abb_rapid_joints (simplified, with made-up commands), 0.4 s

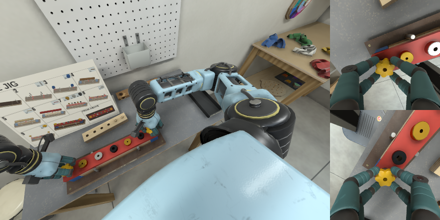R joints 58 52 -70 136 72 -100 56, 320 -143 104, 0 0 -100, 91 41 0, 20, tips 19 -18 131, 19 19 131, -19 18 131, -19 -17 131. L joints 111 53 -124 123 -88 70 -56, 390 190 103, 0 0 -100, -54 -84 0, 21, tips 19 18 131, 19 -19 131, -19 -18 131, -19 18 130. Torso joints 688. Base. Camera 108 -47 577, 43 -37 -82, -64 -76 0
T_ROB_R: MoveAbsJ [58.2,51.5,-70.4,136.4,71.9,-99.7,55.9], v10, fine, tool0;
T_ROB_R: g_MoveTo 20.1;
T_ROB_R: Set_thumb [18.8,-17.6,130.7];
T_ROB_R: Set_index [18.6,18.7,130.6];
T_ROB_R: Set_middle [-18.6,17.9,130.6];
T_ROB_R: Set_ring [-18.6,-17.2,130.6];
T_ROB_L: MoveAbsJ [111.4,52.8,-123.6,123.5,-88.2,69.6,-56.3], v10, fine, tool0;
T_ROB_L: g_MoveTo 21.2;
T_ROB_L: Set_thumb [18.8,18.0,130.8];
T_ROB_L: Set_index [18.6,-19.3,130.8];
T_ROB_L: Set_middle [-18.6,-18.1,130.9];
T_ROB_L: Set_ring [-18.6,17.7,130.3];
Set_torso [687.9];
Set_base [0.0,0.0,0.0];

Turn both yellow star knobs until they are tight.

T_ROB_R: MoveAbsJ [53.0,50.1,-65.3,136.1,70.2,-102.6,120.7], v60, fine, tool0;
T_ROB_R: g_MoveTo 5.3;
T_ROB_R: Set_thumb [18.4,-8.0,127.2];
T_ROB_R: Set_index [18.6,4.6,125.5];
T_ROB_R: Set_middle [-18.6,3.8,125.2];
T_ROB_R: Set_ring [-18.6,-3.6,125.3];
T_ROB_L: MoveAbsJ [110.9,52.8,-123.0,123.2,-88.3,69.8,-123.3], v10, fine, tool0;
T_ROB_L: g_MoveTo 6.2;
T_ROB_L: Set_thumb [18.1,9.1,127.8];
T_ROB_L: Set_index [18.6,-4.6,125.6];
T_ROB_L: Set_middle [-18.6,-4.6,125.9];
T_ROB_L: Set_ring [-18.6,6.8,126.4];
Set_base [0.1,0.0,0.0];
